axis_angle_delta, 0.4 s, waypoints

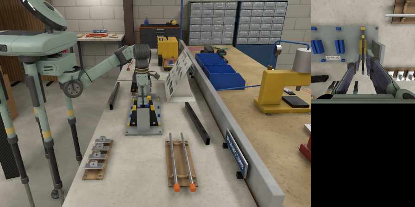R 678 -124 163, 0 -1 -100, 17 -99 1, 16. Base. Camera 926 -1203 643, -15 90 -41, 99 16 -1

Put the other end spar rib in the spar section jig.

position: -1.2 4.9 3.5; gripper: 2.2
